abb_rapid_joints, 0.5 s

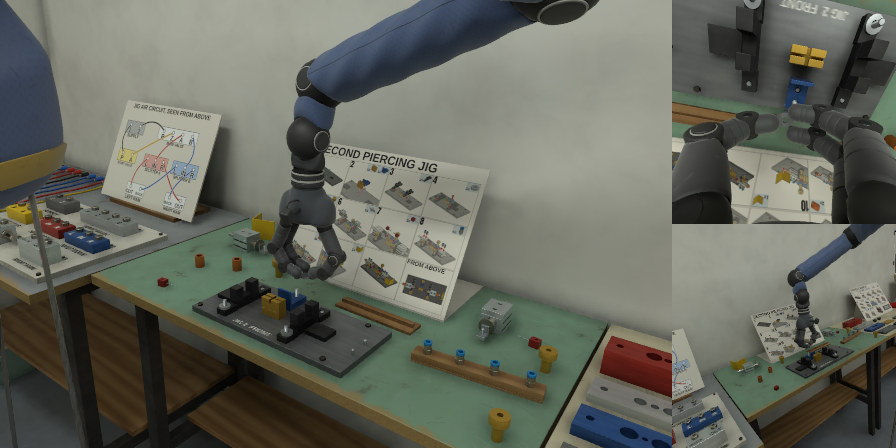R joints 77 52 -107 113 -68 -18 73, 600 -297 69, 0 0 -100, 24 97 0, 8, tips 0 -17 159, 15 14 160, -15 14 160. Torso joints 883. Base. Camera -317 -604 521, 91 25 -34, 27 -96 2
MoveAbsJ [77.1,51.7,-107.4,113.4,-67.6,-18.1,73.3], vmax, fine, tool0;
g_MoveTo 8.4;
Set_thumb [0.0,-16.8,158.8];
Set_index [15.2,14.1,160.2];
Set_middle [-15.2,14.0,160.4];
Set_torso [882.8];
Set_base [0.0,0.0,0.0];

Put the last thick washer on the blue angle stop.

MoveAbsJ [74.8,49.7,-106.8,112.5,-67.1,-19.7,91.0], vmax, fine, tool0;
g_MoveTo 0.0;
Set_thumb [0.0,-12.2,156.5];
Set_index [15.2,10.1,158.1];
Set_middle [-15.2,10.0,158.3];
